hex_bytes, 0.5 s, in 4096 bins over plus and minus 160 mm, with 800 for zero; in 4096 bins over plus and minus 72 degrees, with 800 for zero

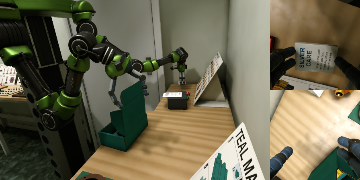R -34 195 515, 29 94 -17, -93 24 -28, 80, tips 0 -49 146, 12 48 147, -12 48 146. L 326 384 1239, 0 100 -1, 21 1 98, 69, tips 0 44 145, 12 -42 147, -12 -42 147. Base. Camera 1247, -4 31 95, 99 13 0

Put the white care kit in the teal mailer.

82F7CC7518008008005B58008008008008008008008008007FE7FD742800800800918800800800800800800800800800800800800
